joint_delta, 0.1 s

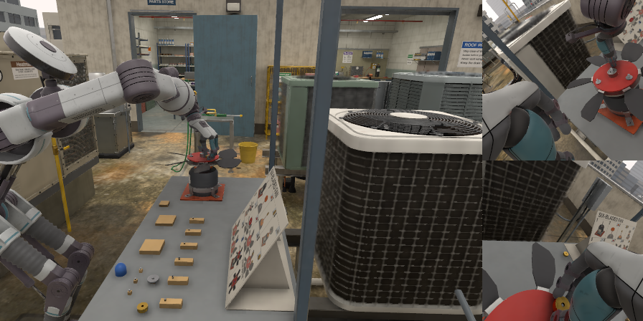R joints 143 8 -112 93 83 -95 132, 752 87 213, 1 2 -100, 63 -78 -1, 17, tips 22 37 153, 34 73 154, 9 75 154. L joints 148 84 -99 115 97 -68 6, 637 414 329, 1 0 -100, -89 46 0, 27, tips 21 -35 153, 34 -81 155, 9 -82 155. Torso joints 377. Base. Camera 752 -1294 637, 10 94 -31, 99 -10 2

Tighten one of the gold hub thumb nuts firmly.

R482449499394615394670485t500503500i500499500 L501500501501500500501499t500500500i500500500m500500500 B500500500
